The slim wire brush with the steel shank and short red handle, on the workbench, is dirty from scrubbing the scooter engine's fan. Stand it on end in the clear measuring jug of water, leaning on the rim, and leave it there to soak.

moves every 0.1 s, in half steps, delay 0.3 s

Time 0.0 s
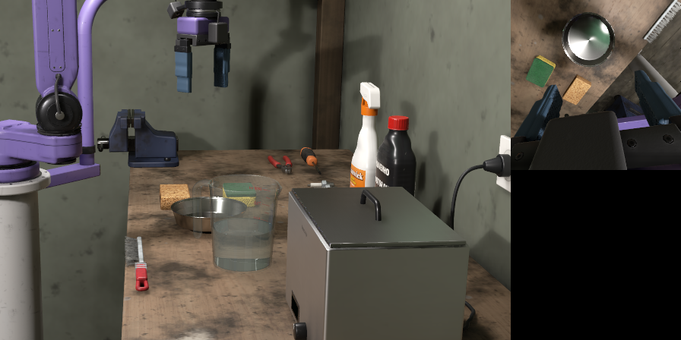C513 R478555648500600500440500420094e414491631

hold
R495500484501504502500
R488502458502508503500
R482506436504514505500
R477512420505518506500
R475516411506520505500
R475522408506520505500
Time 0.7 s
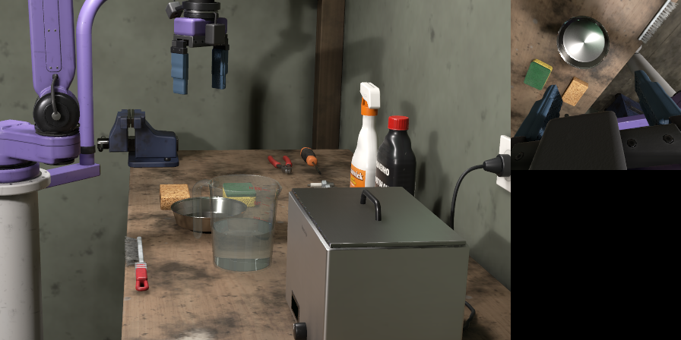C513 R476555642498600501436500423094e412491629

R475528408505520506500
R475532411506520508500
R476536415508520507500
R476542415506520505500
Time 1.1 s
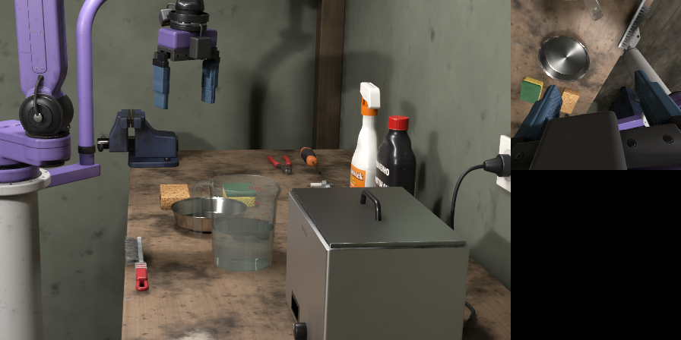C513 R471560622494600507425500434094e408491625

R478548419506520505500
R481554422506520505500
R480560427506520505500
R481566432507520502500
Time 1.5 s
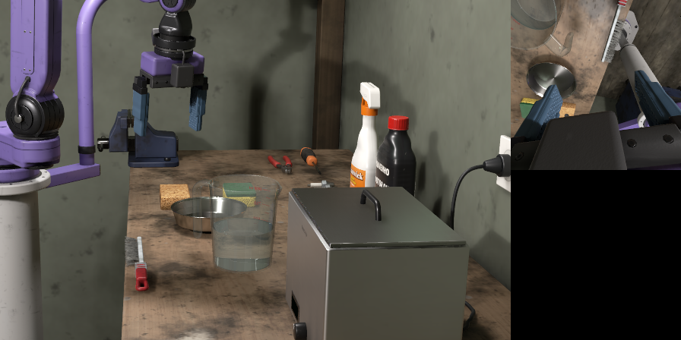C513 R466568603491599514416500446094e410491619

R483572438507520502500
R486576445508520504500
R489582453508520504500
R492586463507518502500
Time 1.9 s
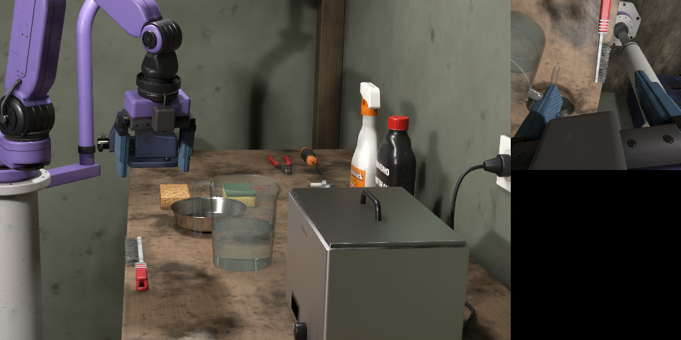C513 R461583587491597522408500460094e417493609

R492582473506518501500
R495572484506516501500
R498560491506512501500
R500548497503510500500
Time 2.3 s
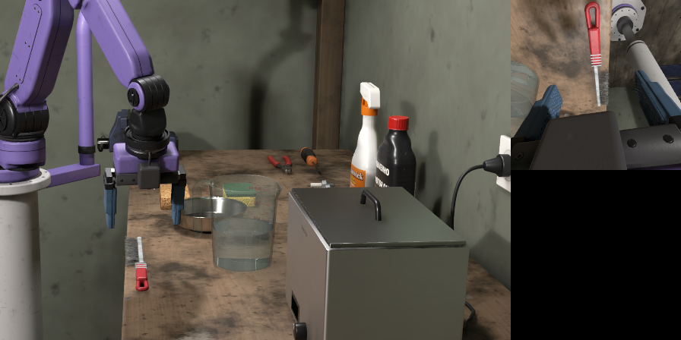C513 R459601578492595529403500474094e426499594

R502530499
R500510500500502500500
hold
hold
